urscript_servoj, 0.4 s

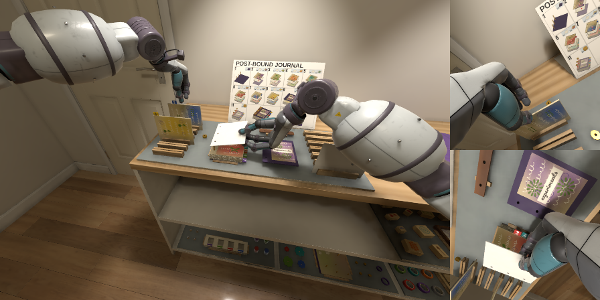R joints 102 37 -56 105 -94 76 -20, 771 40 99, 18 95 -25, -1 -26 -97, 0, tips 21 49 153, 29 66 155, 6 68 153. L joints 142 53 -99 90 72 -60 43, 916 318 164, 9 0 -100, -100 0 -9, 13, tips 21 -41 154, 29 -74 154, 6 -75 155. Torso joints 271. Base. Camera 265 15 413, 78 15 -61, 18 -98 0
servoj([1.7721, 0.6390, -0.9695, 1.8394, -1.6490, 1.3243, -0.3491]) # right
rq_move(255) # right
set_thumb([0.021, 0.049, 0.153]) # right
set_index([0.029, 0.066, 0.155]) # right
set_middle([0.006, 0.068, 0.153]) # right
servoj([2.4867, 0.9285, -1.7282, 1.5713, 1.2624, -1.0536, 0.7475]) # left
rq_move(228) # left
set_thumb([0.021, -0.041, 0.154]) # left
set_index([0.029, -0.074, 0.154]) # left
set_middle([0.006, -0.075, 0.155]) # left
set_torso([0.271])
set_base([0.000, 0.000, 0.0000])

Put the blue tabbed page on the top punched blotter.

servoj([1.8071, 0.6139, -1.0018, 1.8281, -1.6714, 1.3819, -0.2866]) # right
set_thumb([0.022, 0.061, 0.149]) # right
set_index([0.029, 0.058, 0.151]) # right
set_middle([0.006, 0.066, 0.152]) # right
servoj([2.4601, 0.9377, -1.7296, 1.5883, 1.2270, -1.0298, 0.7704]) # left
set_base([0.000, 0.000, 0.0002])
